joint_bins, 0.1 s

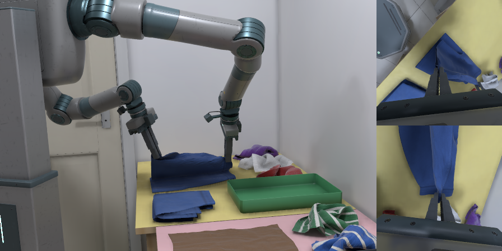R joints 60 72 -100 99 -114 33 -78, 527 -484 839, 31 14 -94, 85 40 35, 8. L joints 39 -10 -89 101 25 -95 -1, 345 -259 888, 23 -25 -94, 95 -15 27, 4. Torso joints 867. Base. Camera -1091 -914 1267, 93 34 -17, 33 -94 -5

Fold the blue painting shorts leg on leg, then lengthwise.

128 128 128 128 128 128 128 14 128 128 127 128 128 130 126 2 128 128 128 128
